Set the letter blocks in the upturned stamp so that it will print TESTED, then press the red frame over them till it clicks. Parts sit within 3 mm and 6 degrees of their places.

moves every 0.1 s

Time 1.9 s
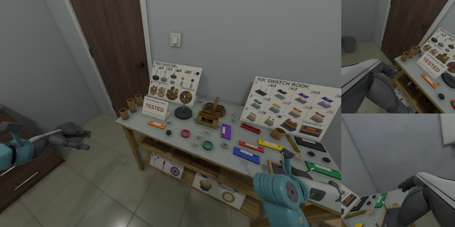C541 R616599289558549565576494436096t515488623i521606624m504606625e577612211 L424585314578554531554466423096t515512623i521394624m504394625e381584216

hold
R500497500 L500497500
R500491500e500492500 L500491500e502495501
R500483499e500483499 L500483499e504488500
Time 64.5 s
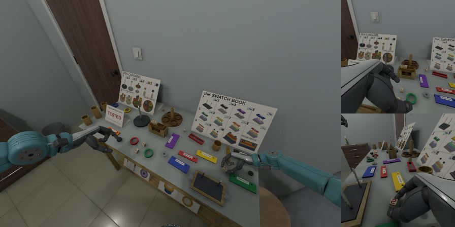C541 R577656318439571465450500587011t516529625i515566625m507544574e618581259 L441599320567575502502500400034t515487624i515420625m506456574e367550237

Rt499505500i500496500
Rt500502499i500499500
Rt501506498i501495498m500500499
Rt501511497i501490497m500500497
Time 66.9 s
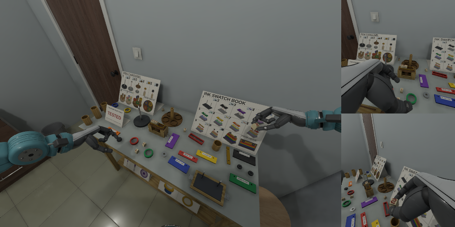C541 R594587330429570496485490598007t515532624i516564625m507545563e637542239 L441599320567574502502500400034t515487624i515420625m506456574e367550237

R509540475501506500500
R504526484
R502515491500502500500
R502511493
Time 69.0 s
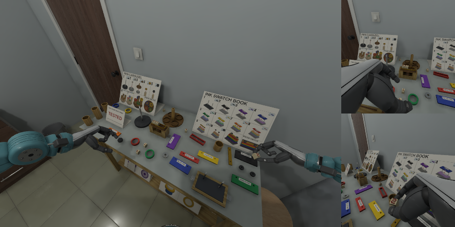C541 R598615314429570508498487599007t515532624i516564625m507545563e636549226 L440599320567575502502500400034t515487624i515420625m506456574e367550237

B516527500
B519532500
B522537499
Rt502512497m500500499 B525541499
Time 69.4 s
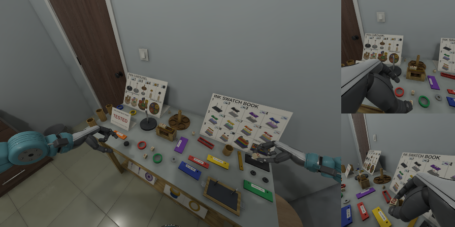C541 R598614314429570508498487599007t515532624i516564625m507545563e637549226 L441599320567575502502500400034t515487624i515420625m506456574e367550237

B527545500
B529549500
B531553500
B533556500
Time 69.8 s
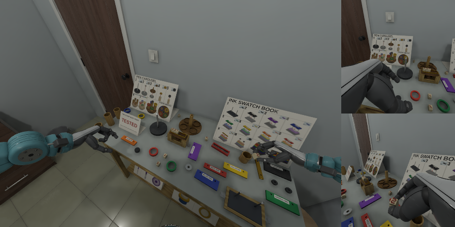C541 R598614314429570508498487599007t516532624i516564625m507545563e637549226 L441599320567575502502500400034t515487624i515420625m506456574e367550237

B535558500
B536560500
B537561500
B537561499
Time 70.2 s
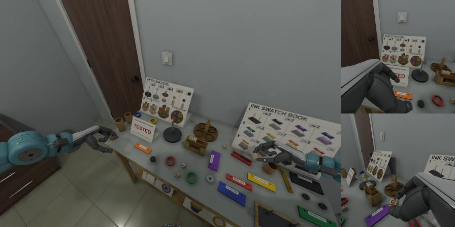C541 R598614314429570508498487599007t516532624i516564625m507545563e637549226 L441599320567575502502500400034t515487624i515420625m506456574e367550237

B537561499
B536560500
B535559500
B534557500
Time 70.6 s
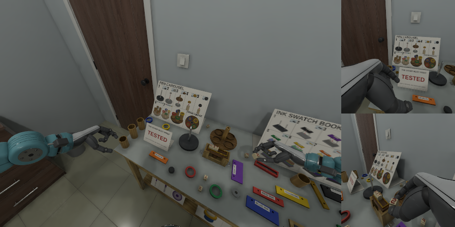C541 R598614314429570508498487599007t516532624i516564625m507545563e634549227 L441599320567575502502500400034t515487624i515420625m506456574e364550239

B532555500
B531551500
B529548500
B526544500
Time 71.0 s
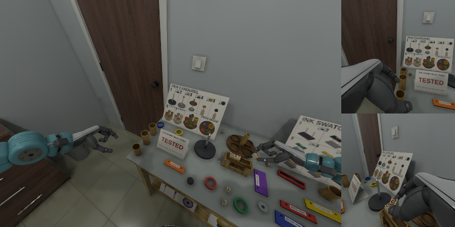C541 R598614314429570508498487599007t516532624i516564625m507545563e634549227 L441599320567574502502500400034t515487624i515420625m506456574e365550239

B523539499
B520534499
B517529500
B514523500
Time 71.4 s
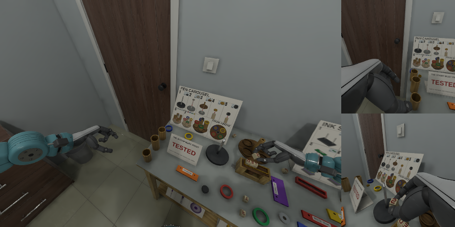C541 R598614314429570508498487599007t516532624i516564625m507545563e636549226 L441599320567574502502500400034t515487624i515420625m506456574e366550238

B511517500
B507512500
B503506500
hold
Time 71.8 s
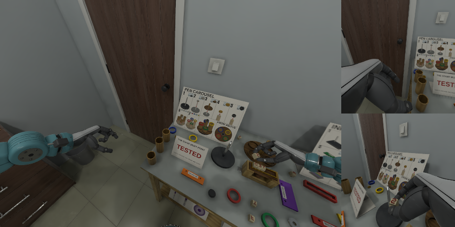C541 R598614314429570508498487599007t516532624i516564625m507545563e637549225 L441599320567574502502500400034t515487624i515420625m506456574e367550237

hold
hold
hold
hold
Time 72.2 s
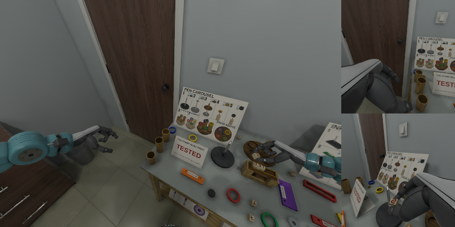C541 R598614314429570508498487599007t516532624i516564625m507545563e637549225 L441599320567575502502500400034t515487624i515420625m506456574e367550237

hold
hold
hold
R501500500
R502499500
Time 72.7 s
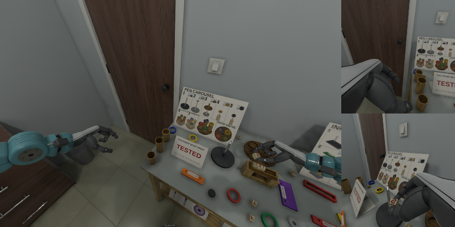C541 R598614314429570508498487599007t516532624i516564625m507545563e637549225 L441599320567575502502500400034t515487624i515420625m506456574e367550237

R503499500
R505498500499500499500
R506498500
R506498500
